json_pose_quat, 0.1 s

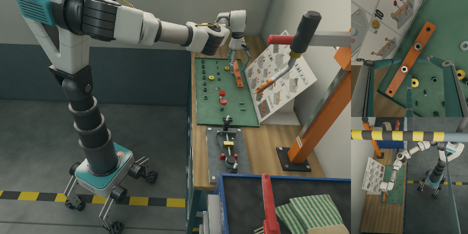R 671 -506 814, 0 -17 -99, -44 88 -15, 56, tips 0 -34 199, 30 17 199, -30 17 199. Base. Camera -467 -714 1583, 61 32 -72, 48 -88 2
{"arm": {"position": [0.671, -0.506, 0.814], "rotation": [0.019, 0.227, -0.970, 0.084], "gripper": 0.056, "thumb": [0.000, -0.034, 0.199], "index": [0.030, 0.017, 0.199], "middle": [-0.030, 0.017, 0.199]}, "base": [0.000, 0.000, 0.000]}

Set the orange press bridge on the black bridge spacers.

{"arm": {"position": [0.671, -0.507, 0.803], "rotation": [0.019, 0.227, -0.970, 0.085]}}
